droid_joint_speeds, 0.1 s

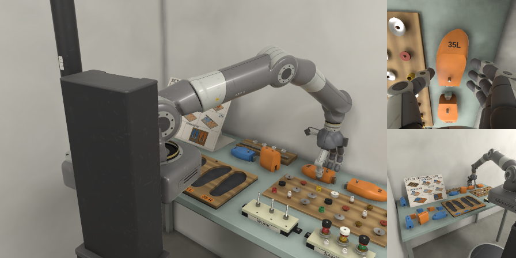R joints 36 69 14 55 -34 68 -30, 692 -357 46, 0 0 -100, 98 -19 0, 80, tips 0 -52 176, 30 51 178, 0 51 178, -30 51 178. Torso joints 862. Base. Camera -604 -518 709, 79 48 -38, 52 -86 1

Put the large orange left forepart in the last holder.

[0.01, 0.02, 0.00, 0.03, 0.01, -0.06, 0.02, 0.56, 0.000, 0.069, 0.000, 0.000, -0.064, 0.000, 0.000, -0.064, 0.000, 0.000, -0.064, 0.000, 0.000, 0.000, 0.000, 0.00]
